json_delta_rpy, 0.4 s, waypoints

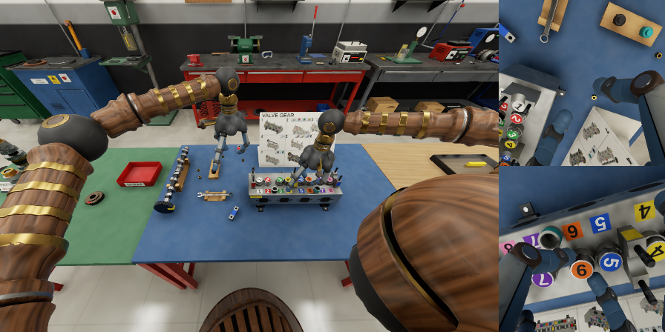R 471 -447 127, 0 0 -100, 99 16 0, 28, tips 0 -24 179, 116 0 177, 0 24 179, -122 0 175. L 676 -160 220, 0 1 -100, 67 74 1, 45, tips 0 33 179, 146 0 157, 0 -32 179, -146 0 157. Base. Head -20 45. Camera 113 -32 693, 66 -24 -71, -35 -94 0

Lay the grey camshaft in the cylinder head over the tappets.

{"right": {"position": {"x": 5.9, "y": -12.8, "z": 30.0}, "rotation": {"roll": -0.2, "pitch": 0.3, "yaw": 0.0}, "grip": 0.19, "thumb": {"thumb_x": 0.0, "thumb_y": -4.1, "thumb_z": -0.2}, "index": {"index_x": 15.6, "index_y": 0.0, "index_z": -8.0}, "middle": {"middle_x": 0.0, "middle_y": 3.9, "middle_z": -0.3}, "ring": {"ring_x": -15.1, "ring_y": 0.0, "ring_z": -10.0}}, "left": {"position": {"x": 24.2, "y": 65.7, "z": -10.0}, "rotation": {"roll": 0.0, "pitch": -0.1, "yaw": 32.4}, "thumb": {"thumb_x": 0.0, "thumb_y": 0.1, "thumb_z": 0.0}, "index": {"index_x": -0.9, "index_y": 0.0, "index_z": 0.2}, "middle": {"middle_x": -0.1, "middle_y": 0.7, "middle_z": 0.0}, "ring": {"ring_x": 1.6, "ring_y": 0.0, "ring_z": 0.4}}, "base": {"forward": 0.1, "left": 0.0, "turn_left": 0.0}}
